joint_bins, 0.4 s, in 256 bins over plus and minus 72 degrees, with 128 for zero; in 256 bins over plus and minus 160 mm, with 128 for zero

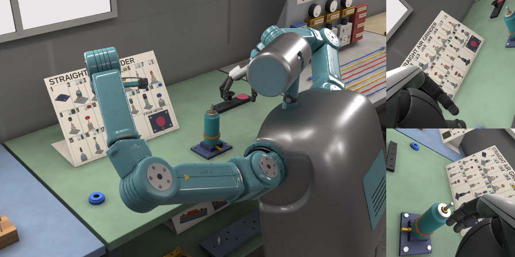R joints 143 66 -82 140 103 -76 45, 406 -174 182, 1 0 -100, 82 57 1, 73, tips 15 2 124, 24 91 126, 6 91 125. L joints 151 68 -88 94 119 -92 -8, 490 329 293, 0 0 -100, -71 71 0, 3, tips 15 -34 124, 16 -60 126, 6 -44 74. Torso joints 115. Base. Camera -281 1116 861, 49 -73 -48, -83 -56 -1

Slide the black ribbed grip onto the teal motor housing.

111 148 130 117 172 128 19 196 128 128 128 128 128 128 128 128 128 128 128 128 128 128 128 128 9 128 128 128 128 128 128 128 128 128 127 128 128 128
